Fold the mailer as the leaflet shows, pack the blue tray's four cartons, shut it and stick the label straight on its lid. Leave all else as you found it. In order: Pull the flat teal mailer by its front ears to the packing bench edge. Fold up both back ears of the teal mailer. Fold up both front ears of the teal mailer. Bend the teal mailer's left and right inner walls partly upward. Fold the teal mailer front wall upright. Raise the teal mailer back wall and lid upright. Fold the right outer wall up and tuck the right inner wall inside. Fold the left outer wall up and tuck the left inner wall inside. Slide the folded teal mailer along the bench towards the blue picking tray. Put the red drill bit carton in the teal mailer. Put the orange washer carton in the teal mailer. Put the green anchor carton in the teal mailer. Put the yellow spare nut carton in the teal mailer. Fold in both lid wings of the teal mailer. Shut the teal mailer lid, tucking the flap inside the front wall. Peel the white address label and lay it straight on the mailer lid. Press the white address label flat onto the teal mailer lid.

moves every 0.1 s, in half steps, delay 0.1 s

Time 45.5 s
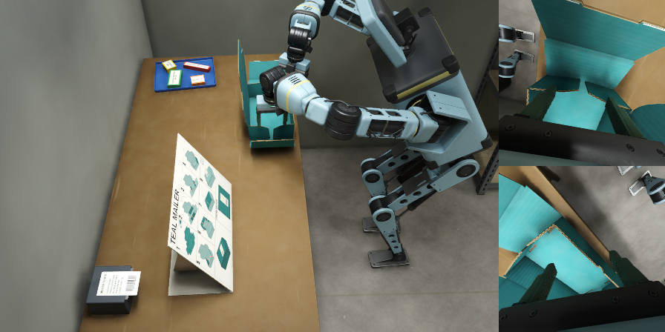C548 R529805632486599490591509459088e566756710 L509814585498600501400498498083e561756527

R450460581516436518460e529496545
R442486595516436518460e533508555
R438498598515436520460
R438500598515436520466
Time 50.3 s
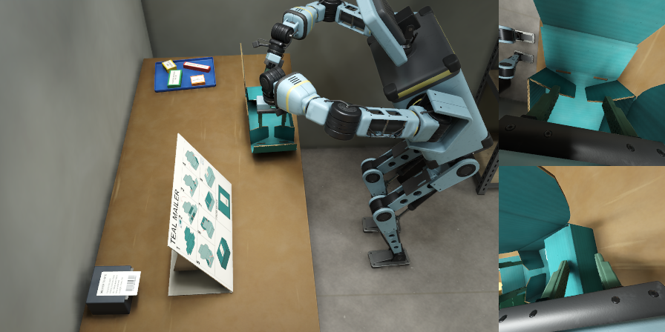C548 R502814645462575447494556583044e577778731 L509814585498600500400498498072e561757527

R499504474506500500500e484486484
R498506480508500500500
R496506494504500498503
R496504500
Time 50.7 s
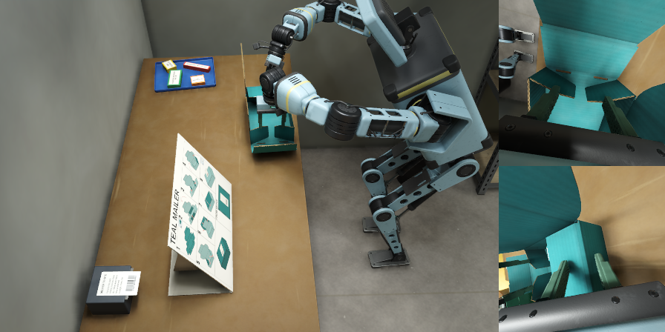C548 R502813641461575446494556582044e575777729 L509814585498600500400498498072e561757527

hold
hold
hold
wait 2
R496506500
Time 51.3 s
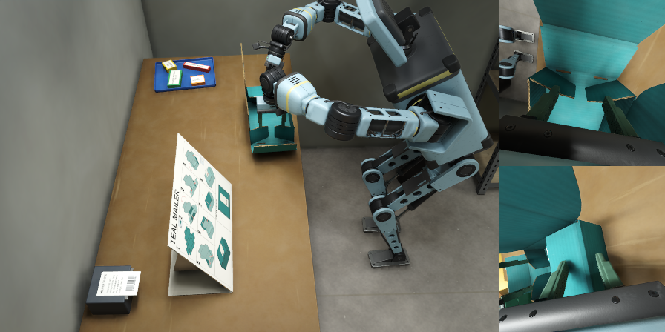C548 R502813641462575446494556583047e575777729 L509814585498600500400498498072e561757527

hold
R496506500
hold
hold
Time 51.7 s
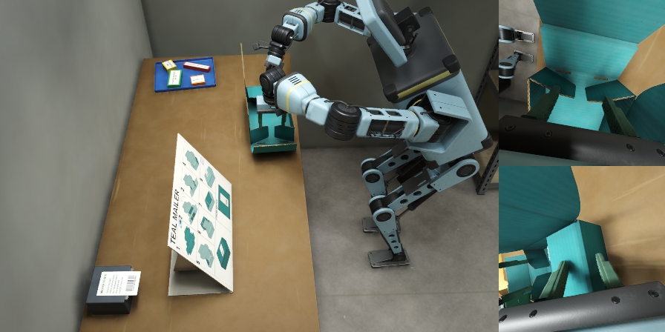C548 R502814641462575446494556583047e575777729 L509814585498600500400498498072e561757527

R494506494514500500500
R492510490530502503503
R492516490544502503500
R494522494552500501505
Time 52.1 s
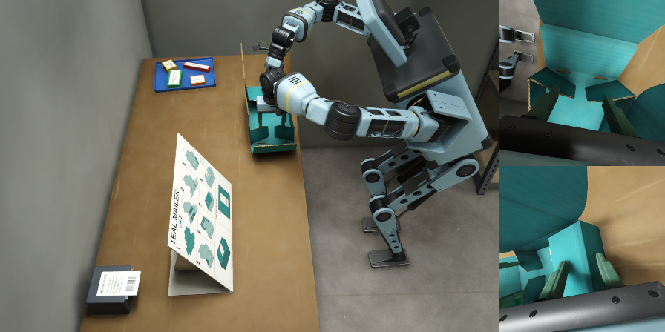C548 R502815640460581458494544590050e572775726 L509814585498600500400498498072e561757527

R496526496554498497500
R500530498552498491500
R502536504540498487500e470478439
R502540506526498483485
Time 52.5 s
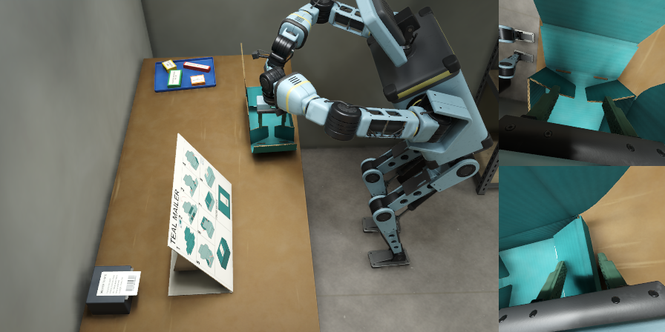C548 R502820639463593490493508599053e564768713 L509814585498600501400498498072e561757527

R500544510514500482500
R502546510506500482485
R500532514500500484500
R500518516500500488469
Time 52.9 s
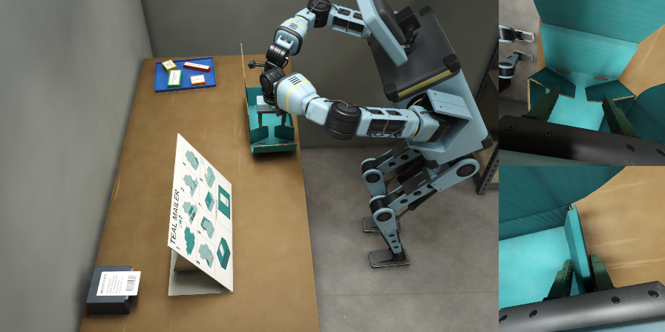C548 R503828641475597498493500600031e561768706 L509814585498600501400498498072e561757527

R500516518
hold
R498516516
R498516516510500498500
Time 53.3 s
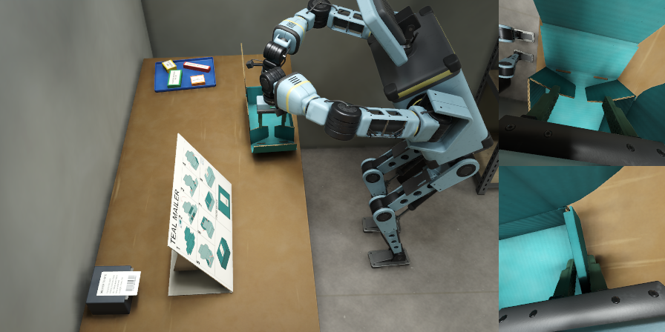C548 R503828642478597494493504600019e561770707 L509814585498600501400498498072e561757527

hold
hold
R498516514
hold
